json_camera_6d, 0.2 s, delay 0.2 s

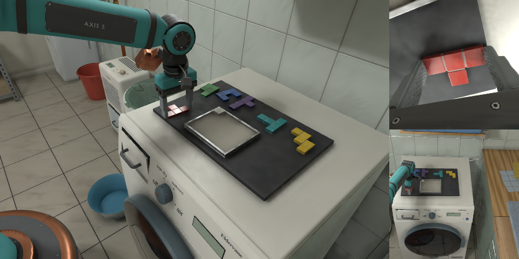R -53 -61 796, -1 77 63, -83 35 -44, 73. Camera 483, 1 -78 -63
{"arm": {"position": [-0.053, -0.061, 0.796], "rotation": [0.561, 0.530, -0.636, -0.828, 0.345, -0.442], "gripper": 0.073}}

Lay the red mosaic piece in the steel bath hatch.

{"arm": {"position": [-0.049, -0.075, 0.781], "rotation": [0.528, 0.543, -0.653, -0.849, 0.323, -0.418], "gripper": 0.063}}
